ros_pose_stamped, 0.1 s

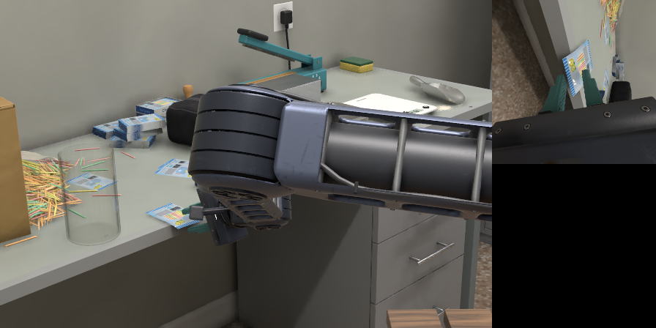R 787 587 8, 63 65 -42, 29 30 91, 26. Camera -643 416 648, 94 4 -35, 4 -100 -3
pose: {position: {x: 0.7868, y: 0.5868, z: 0.0084}, orientation: {x: 0.316, y: 0.781, z: 0.499, w: 0.202}}
gripper: {position: 0.0260}

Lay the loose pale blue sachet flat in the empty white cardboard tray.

pose: {position: {x: 0.7919, y: 0.5928, z: 0.0082}, orientation: {x: 0.316, y: 0.781, z: 0.500, w: 0.202}}
